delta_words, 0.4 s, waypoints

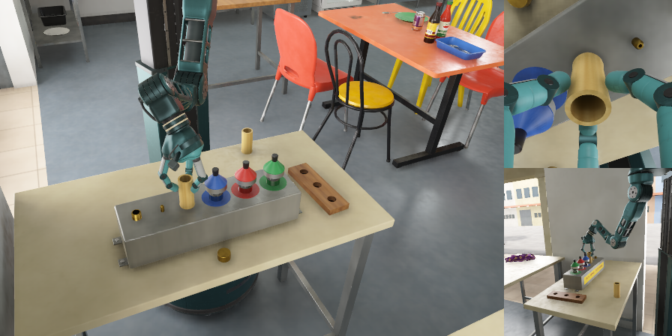R -146 660 828, 0 100 0, -82 0 58, 37, tips 0 -27 152, 23 13 152, -23 13 153. Base. Camera 831, 2 59 81, 100 -3 0

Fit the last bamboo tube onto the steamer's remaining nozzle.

R right 16 up 87 near 16 open 15t500492500i507504500m493504500 B500500500
